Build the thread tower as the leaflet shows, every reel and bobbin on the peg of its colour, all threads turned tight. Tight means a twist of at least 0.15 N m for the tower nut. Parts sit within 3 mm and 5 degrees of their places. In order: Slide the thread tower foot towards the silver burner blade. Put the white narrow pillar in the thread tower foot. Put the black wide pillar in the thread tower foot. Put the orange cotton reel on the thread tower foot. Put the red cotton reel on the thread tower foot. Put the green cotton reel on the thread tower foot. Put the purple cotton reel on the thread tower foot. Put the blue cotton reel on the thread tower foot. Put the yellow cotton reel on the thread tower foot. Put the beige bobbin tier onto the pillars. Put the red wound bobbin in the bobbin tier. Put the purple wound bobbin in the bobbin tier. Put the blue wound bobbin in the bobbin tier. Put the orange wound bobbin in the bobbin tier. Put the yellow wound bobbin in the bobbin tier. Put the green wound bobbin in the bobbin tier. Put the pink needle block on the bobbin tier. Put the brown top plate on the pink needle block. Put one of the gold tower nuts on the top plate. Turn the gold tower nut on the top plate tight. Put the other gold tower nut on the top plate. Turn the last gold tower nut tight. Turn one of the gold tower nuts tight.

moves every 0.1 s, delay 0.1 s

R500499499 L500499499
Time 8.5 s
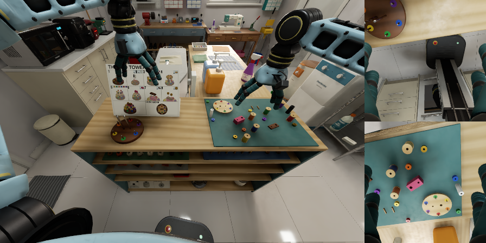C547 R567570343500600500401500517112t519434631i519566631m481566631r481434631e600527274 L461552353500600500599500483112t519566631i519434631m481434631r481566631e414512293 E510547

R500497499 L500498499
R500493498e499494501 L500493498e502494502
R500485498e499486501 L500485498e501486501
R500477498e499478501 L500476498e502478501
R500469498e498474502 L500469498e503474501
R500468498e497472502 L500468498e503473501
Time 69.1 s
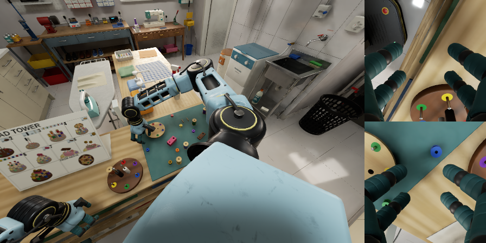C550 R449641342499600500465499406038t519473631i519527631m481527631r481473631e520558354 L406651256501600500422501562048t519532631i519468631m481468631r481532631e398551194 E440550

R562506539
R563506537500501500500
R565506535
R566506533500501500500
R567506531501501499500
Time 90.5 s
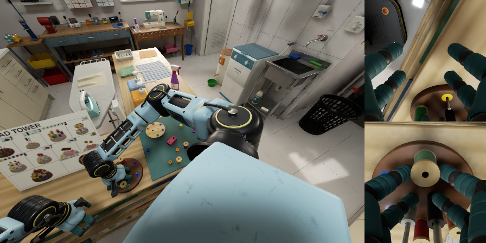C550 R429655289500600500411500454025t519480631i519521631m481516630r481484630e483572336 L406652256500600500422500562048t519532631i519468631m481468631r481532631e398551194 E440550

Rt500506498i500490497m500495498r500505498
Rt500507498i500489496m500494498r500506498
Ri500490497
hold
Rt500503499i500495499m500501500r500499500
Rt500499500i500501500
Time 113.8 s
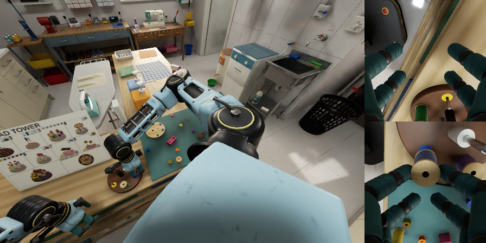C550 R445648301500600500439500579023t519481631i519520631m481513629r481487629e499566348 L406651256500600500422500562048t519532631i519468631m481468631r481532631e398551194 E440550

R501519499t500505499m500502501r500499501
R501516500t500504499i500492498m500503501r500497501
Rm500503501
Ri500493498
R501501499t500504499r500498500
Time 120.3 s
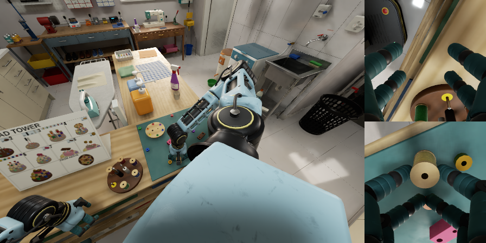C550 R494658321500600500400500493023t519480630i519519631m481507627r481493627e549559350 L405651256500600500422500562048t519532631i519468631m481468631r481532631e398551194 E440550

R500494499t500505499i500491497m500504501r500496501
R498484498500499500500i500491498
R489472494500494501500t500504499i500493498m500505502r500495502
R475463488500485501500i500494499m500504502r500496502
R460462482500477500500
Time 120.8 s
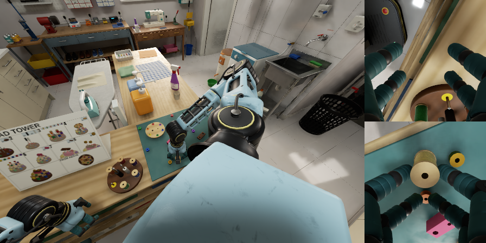C550 R492653320500600500401500489024t519480631i519520631m481512629r481488629e550558349 L405651256500600500422500562048t519532631i519468631m481468631r481532631e398551194 E440550

R448465477500470500500i500493498
R441471474500467500500t500503499i500493498r500499500
R438475473500465500500i500494498m500502500r500498500
R437478472500464500500
R437478472500464500500r500499500
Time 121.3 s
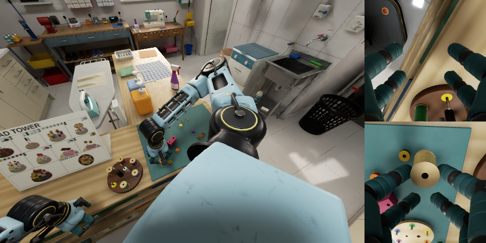C550 R470640311500600500414500449024t519480631i519520631m481514630r481486630e531558354 L406651256500600500422501562048t519532631i519468631m481468631r481532631e398551194 E440550

R438478471500464501500t500505498i500491497m500497499r500503499
R438478472500464501500t500507498i500489496m500495498r500505498
R438479472500464501500t500508498i500488496m500494498r500506498e436491480
R438479472500464501500t500508498i500487496m500494498r500506498e440491476
R437479472500464501500m500497499r500503499e442491471
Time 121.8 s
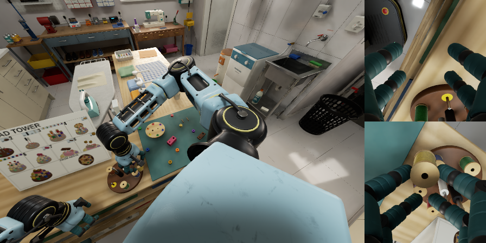C550 R445631300501600500451501413023t519480631i519519631m481511628r481490628e501555350 L406651256500600500422500562048t519532631i519468631m481468631r481532631e398551194 E440550

R438480472499464501500t500507498i500489496m500499500r500501500
R438487473499464501500t500505498i500491497m500503501r500497501
R440501474499465501500t500504499i500492498m500504502r500496502
R448520478500470501500i500493498m500505502r500495502
R461541483500477501500m500503501r500497501
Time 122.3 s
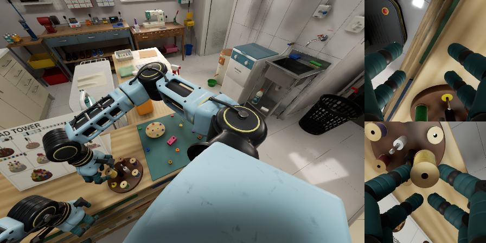C550 R419627289501600499500499400024t519480631i519519631m481511629r481489629e479554337 L406651256500600500422500562048t519532631i519468631m481468631r481532631e399551194 E440550

R477551490500486502500
R490549496500493502500e491524483
R498536500t500505498i500491497m500499499r500501499
R501521501t500506498m500498499r500502499
Ri500490497
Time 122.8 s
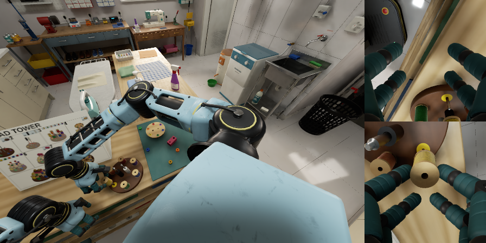C550 R411644285501600499517499401023t519480631i519519631m481513629r481488629e471563326 L406652256500600500422500562048t519532631i519468631m481468631r481532631e399551194 E440550

Rt500508498i500488496m500496499r500504499
Ri500486495m500495498r500505498
hold
Rt500507498i500488496m500499499r500501499
Rt500506499i500490497m500502501r500498501
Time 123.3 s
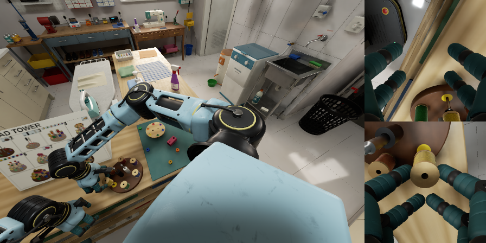C550 R411646285500600499516499401023t519480631i519519631m481508627r481492627e471564326 L406652256501600500422500562048t519532631i519468631m481468631r481532631e399551194 E440550

R502499501m500503502r500497502
R502499502t500505499i500491498m500504502r500496502
Ri500493498r500496501
Rt500503499i500494498m500504501r500496501
Ri500495499m500505501r500496501
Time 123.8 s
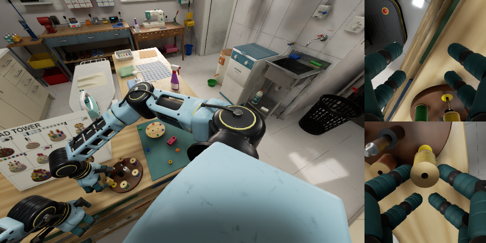C550 R411645286500600499516499401024t519480631i519520631m481512629r481488629e471564326 L406652256501600500422500562048t519532631i519468631m481468631r481532631e399551194 E440550

Rt500502499i500496499r500496501
Rt500504499i500494498m500501500r500499500
R501500499t500507498i500489497m500496499r500504499
R501503499501500500500t500508497i500487495m500492497r500508497
R502507499t500509497i500486495
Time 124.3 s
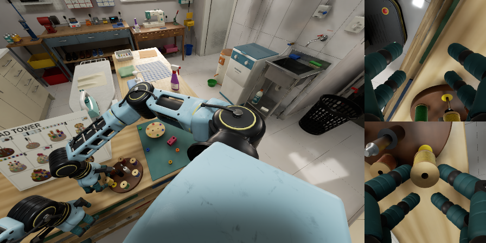C550 R411646286500600499516499401023t519480631i519519631m481513629r481487629e471564326 L406652256501600500422500562048t519532631i519468631m481468631r481532631e399551194 E440550

R502510499t500508498i500487496m500496499r500504499
R501512499t500507498i500489496m500500501r500500501
R501516500t500506499i500490497m500502501r500498501
R502520500t500505499i500491497m500503501r500497501
R502520500t500504499i500493498m500504501r500496501
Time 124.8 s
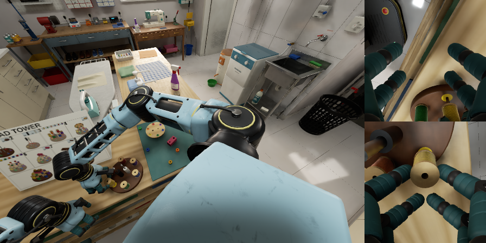C550 R411651286500600500516500401023t519480631i519519631m481509628r481491628e471567324 L406652256500600500422500562048t519532631i519468631m481468631r481532631e399551194 E440550

R501516499t500503499i500494498m500505501r500495501
R501510500i500495498m500505501r500495501
Rm500503501r500497501
Rt500507498i500491497m500497499r500503499
Rt500509497i500486495m500492497r500508497
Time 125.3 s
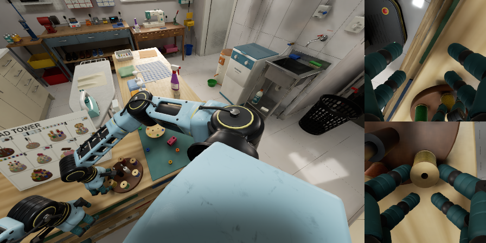C550 R411656286500600500516500401024t519480631i519520631m481515629r481486629e471570323 L406652256501600500422500562048t519532631i519468631m481468631r481532631e399551194 E440550

Rt500510497i500485495m500491497r500509497
hold
Rt500505499i500492498m500499500r500501500
Rt500499500i500501500m500504501r500496501
Rt500497500i500502500m500507501r500493501
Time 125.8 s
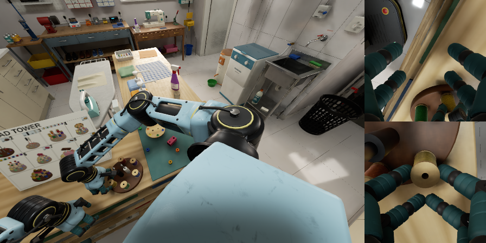C550 R411656286500600500516500401023t519480631i519520631m481508627r481493627e471570323 L406652256501600500422500562048t519532631i519468631m481468631r481532631e399551194 E440550

Rt500496500i500504500m500508501r500492501
Rt500494500i500506500m500511502r500489502
Rt500496500i500504500m500511502r500489502
R501493499t500490500i500510500m500517502r500483502
R501483499t500480500i500520500m500526502r500474502
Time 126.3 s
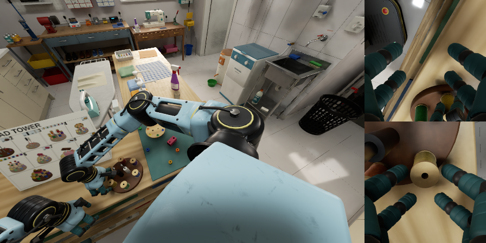C550 R411656286500600500516500401036t519474631i519526631m481521630r481480629e471570323 L406652256501600500422500562048t519532631i519468631m481468631r481532631e399551194 E440550

R501469500t500470500i500531500m500534501r500465501
R502456500t500475500i500527500m500528501r500471501e500475510
R502447502
R504442504r500492499
R509448515500501500500m500504499
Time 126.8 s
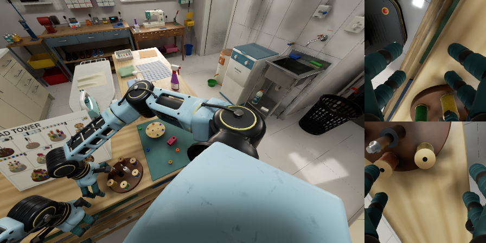C550 R411641286500600500516500401099t519442631i519557632m481556632r481443632e471563326 L406651256501600500422501562048t519532631i519468631m481468631r481532631e399551194 E440550

R519462533500503500500
R527480549500504499500
R533496560500505499500e539493536
R534506564500505499500e543496534
R534511564500505499500
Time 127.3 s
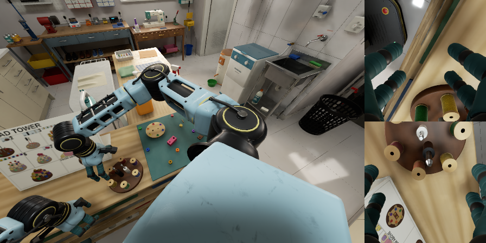C550 R419630302500600500512500401101t519441631i519559631m481559631r481442631e481556338 L406652256501600500422500562048t519532631i519468631m481468631r481532631e399551194 E440550

R534512563500506499500
R534513562500506500500
R534513562500506500500
R534513563501505500500e541502515
R534513563501505499500e539499512
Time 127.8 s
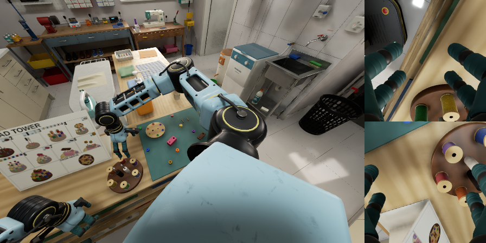C550 R432635328500600500504500400101t519441631i519559631m481559631r481442631e500556350 L406652256501600500422500562048t519532631i519468631m481468631r481532631e398551194 E440550

R534514563501505499500
R534514562501506500500
R533515561501506500500
R532520559501505500500
R531527557500505500500
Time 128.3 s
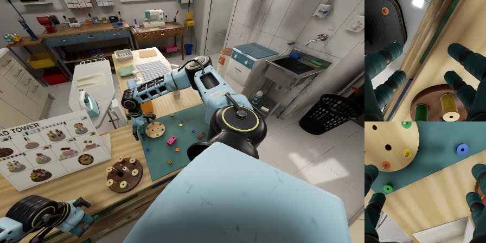C550 R445641354500600500496500400101t519441631i519559631m481559631r481442631e516556354 L406651256500600500422500562048t519532631i519468631m481468631r481532631e398551194 E440550

R526531547501504500500e504509500
R518533533501503500500
R510527517
hold
R502506500
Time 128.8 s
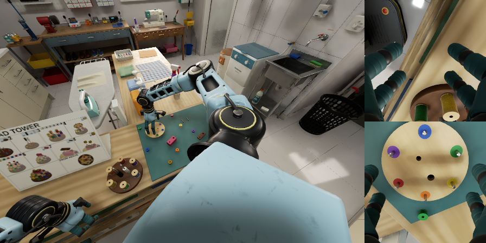C550 R453653370500600500492500400101t519441631i519559631m481559631r481442631e519560353 L406651256500600500422500562048t519532631i519468631m481468631r481532631e398551194 E440550

hold
hold
R500499499
hold
hold
hold
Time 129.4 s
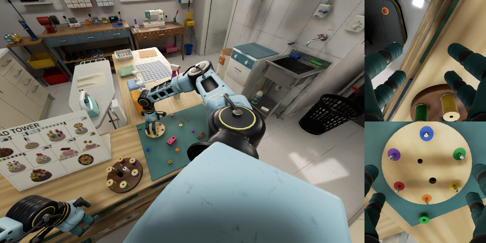C550 R454654370500600500492500400101t519441631i519559631m481559631r481442631e518561353 L406651256500600500422500562048t519532631i519468631m481468631r481532631e398551194 E440550

hold
R500498497
hold
R500498497
hold
R500499498
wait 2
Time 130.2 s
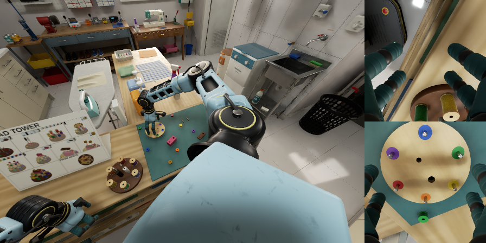C550 R453654370500600500492500400101t519441631i519559631m481559631r481442631e519561353 L406651256500600500422500562048t519532631i519468631m481468631r481532631e398551194 E440550

R501506498
R502513498
R502518499
R502518499
R501513499500500500500
hold
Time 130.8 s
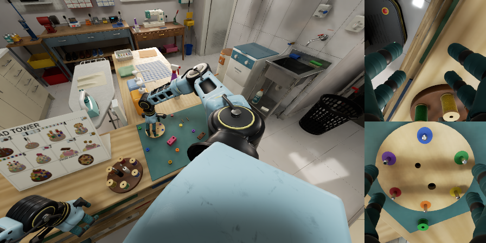C550 R454659370500600500492500400101t519441631i519559631m481559631r481442631e517563353 L406651256500600500422500562048t519532631i519468631m481468631r481532631e398551194 E440550

hold
R501499498500500500500t500506500i500495500m500494500r500506500
Rt500512500i500489500m500488500r500512500
Rt500511500i500489500m500488500
Rt500505500i500496500m500495500r500505500
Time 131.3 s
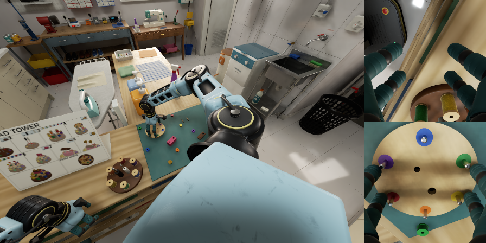C550 R454661370500600500492500400091t519447631i519554632m481554631r481446631e516564353 L406651256500600500422500562048t519532631i519468631m481468631r481532631e398551194 E440550

hold
Rt500504501i500495501m500493501r500507501
Rt500507500i500489501m500488501r500512501
hold
Rt500506500
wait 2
R500490496
R498481491
R492472477
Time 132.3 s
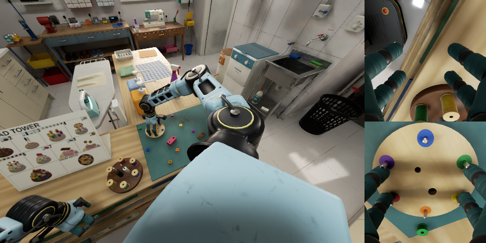C550 R454660369500600500492500400079t518454631i519549632m481549631r481451631e517564353 L406651256500600500422501562048t519532631i519468631m481468631r481532631e398551194 E440550

R486467461
R481466449
R479467443e489487500
R478469441
R478470441
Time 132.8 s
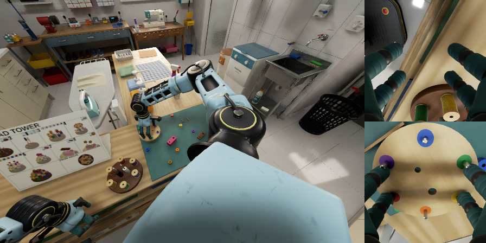C550 R448648355500600500492500400079t518454631i519549632m481549631r481451631e517559353 L406651256500600500422501562048t519532631i519468631m481468631r481532631e398551194 E440550

R478471440
R479471441499501500500
R479470440e469492493
R479470440e466491491
R478471440e464490489
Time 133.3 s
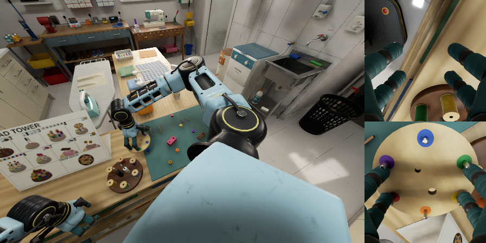C550 R439637332500600500491500400079t518454631i519549632m481549631r481451631e509556352 L406651256500600500422501562048t519532631i519468631m481468631r481532631e398551194 E440550

R478473440e461491486
R478480439
R479488441
R484502454
R490513470
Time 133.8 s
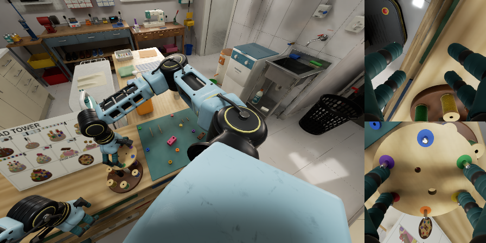C550 R430627307500600500491500400079t518454631i519549632m481549631r481451631e493552346 L406651256500600500422501562048t519532631i519468631m481468631r481532631e398551194 E440550

R496514485
hold
R501503498500500500500
hold
hold
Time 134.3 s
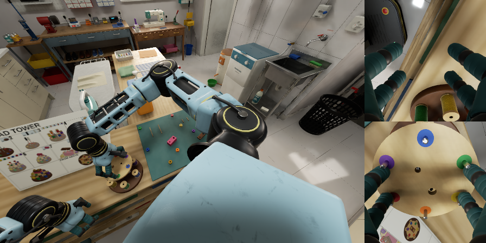C550 R427631300500600500491500400079t518454631i519549632m481549631r481451631e487555343 L406651256500600500422500562048t519532631i519468631m481468631r481532631e399551194 E440550

hold
hold
R502499500
R502499501
hold
hold
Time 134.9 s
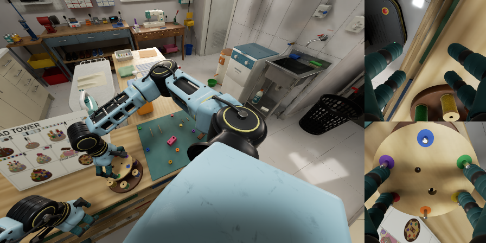C550 R427631300500600500491500400079t518454631i519549632m481549631r481451631e487555343 L406651256501600500422500562048t519532631i519468631m481468631r481532631e398551194 E440550

hold
R498500500
R496501500
R494501500
R493501500
hold
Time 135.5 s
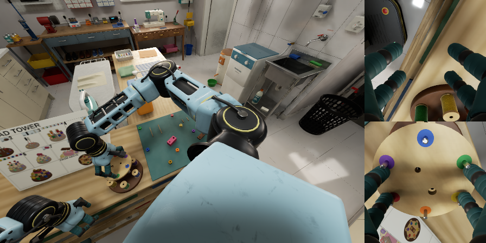C550 R426631300501600500491500400079t518454631i519549632m481549631r481451631e486555342 L406651256500600500422500562048t519532631i519468631m481468631r481532631e398551194 E440550

hold
R500502499
R501505500
R501508500
R501509500
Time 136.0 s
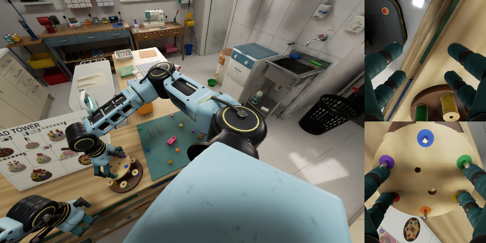C550 R425632300500600500491500400079t518454631i519549632m481549631r481451631e485556342 L406651256500600500422500562048t519532631i519468631m481468631r481532631e398551194 E440550

R501507499
R501504499500501501500
hold
hold
hold
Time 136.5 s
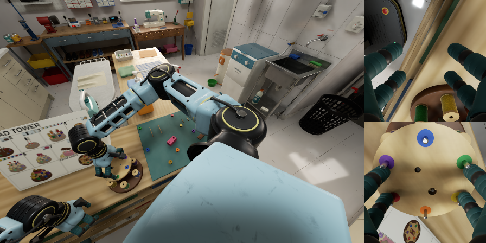C550 R425635300500600500490500400079t518454631i519549632m481549631r481451631e485557341 L406651256501600500422500562048t519532631i519468631m481468631r481532631e399551194 E440550

R501505499
R501512499
R501522499
R501528500e496511495
R501526500
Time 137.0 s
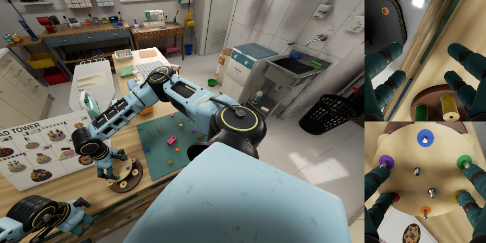C550 R425639300500600500490500401079t518454631i519549632m481549631r481451631e485559341 L406651256500600500422500562048t519532631i519468631m481468631r481532631e398551194 E440550

R501520500
hold
R502505500
hold
hold
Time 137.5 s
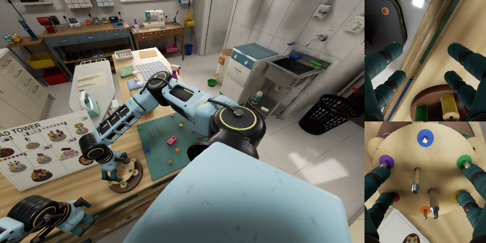C550 R425646300500600500490500401079t518454631i519549632m481549631r481451631e484563340 L406652256500600500422500562048t519532631i519468631m481468631r481532631e399551194 E440550

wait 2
Rt501502501i500493501m500492501r500509501
Rt501497501i500499501m500499501r500502501
Rt501490500i500506500m500506500r500494500
Rt501489499i500508499m500508500r500492500
Rt501490499i500508499m500509500r500492500
R500498499t500496499i500505499m500505499
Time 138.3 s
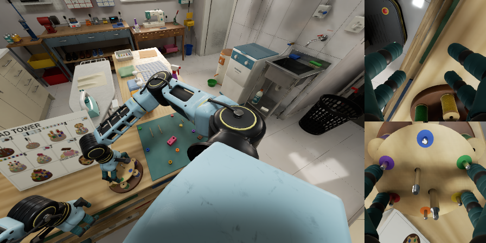C550 R425647300500600500490500401094t519445631i519555632m481554632r481445631e484563340 L406652256500600500422500562048t519532631i519468631m481468631r481532631e398551194 E440550

R500489499t500499500i500502500r500498500
R501477499t500506500i500494500m500495500r500505500
R501462499t500513500i500488500m500488500r500511500
R503453502m500488500r500511500
R509455515t500512500i500489500m500489500r500511500
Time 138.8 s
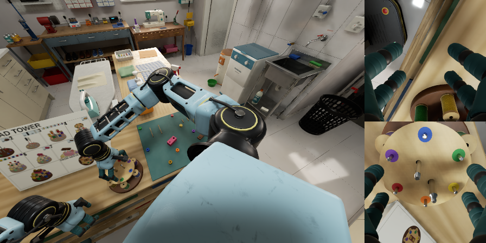C550 R425639300499600500490500401084t519450631i519551631m481551631r481448632e485560341 L406652256501600500422501562048t519532631i519468631m481468631r481532631e399551194 E440550

R516464530500501499500t500512500i500489500m500489500r500511500e526480518
R524483546500502499500t500512500i500489500m500488500r500511500
R529499556500503499500t500512500i500489500m500488500r500511500
R531512561t500512500i500488500m500488500r500511500
R532518562500503500500t500511500i500488500m500488500r500511500
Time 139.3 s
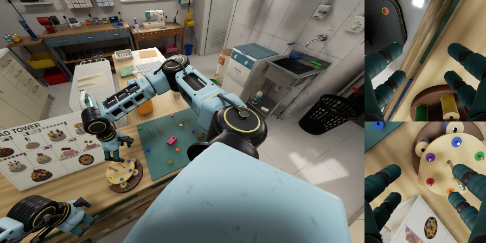C550 R432629315500600500488500401051t519468631i519536631m481535631r481463632e496553348 L406651256501600500422500562048t519532631i519468631m481468631r481532631e398551194 E440550

R532520561501503500500t500505500i500489500m500490500r500512500e540504512
R532520560501503500500t500503500i500494500m500494500r500506500e537502509
R532520560501503500500i500496500m500496500r500506500
R531520561501503500500t500505499i500495498m500495498r500505498
R532521561501503500500t500501500i500499500m500499500r500502500
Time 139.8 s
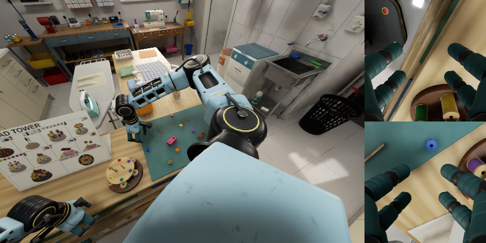C550 R444637341499600500484499401032t519476631i519524631m481524631r481475632e514555353 L406651256500600500422500562048t519532631i519468631m481468631r481532631e398551194 E440550

R531520561501503500500r500501500
R532520561501503499500
R531520561501503500500
R531520561501503500500
R531520560501503500500e505506499
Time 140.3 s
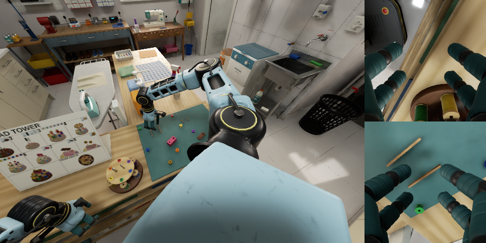C550 R457646366500600500480500402030t519477631i519524631m481523631r481477631e525558354 L406651256500600500422500562048t519532631i519468631m481468631r481532631e398551194 E440550

R531520561501503500500e499508499
R531520561501503500500e492509499
R531520561501503500500
R530519558501503500500
R525515549
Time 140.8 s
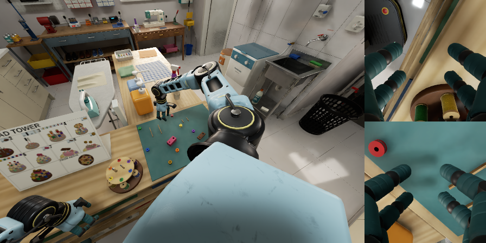C550 R469655392500600499476499403030t519477631i519524631m481523631r481477631e525561354 L406651256500600500422500562048t519532631i519468631m481468631r481532631e398551194 E440550

R519512537501502500500
R511507522
hold
hold
hold
